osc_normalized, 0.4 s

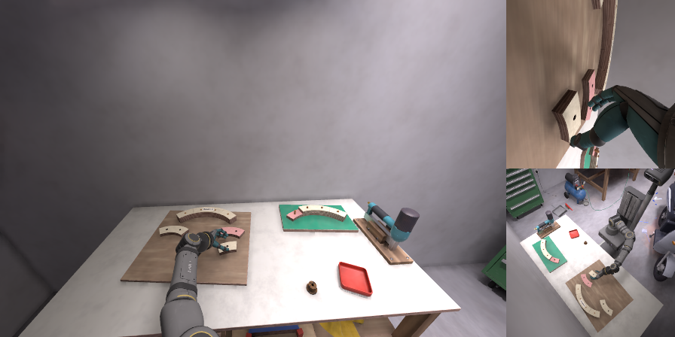R 564 235 53, 13 -70 -70, 98 18 0, 58, tips 12 4 105, 17 74 106, 4 75 105. Base. Camera 31 153 670, 90 -6 -44, -7 -100 0

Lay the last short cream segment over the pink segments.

[0.003, -0.008, -0.132, 0.000, 0.000, 0.000, -0.44, 0.000, 0.000, 0.000, 0.000, 0.000, 0.000, 0.000, 0.000, 0.000, 0.000, 0.000, 0.000]
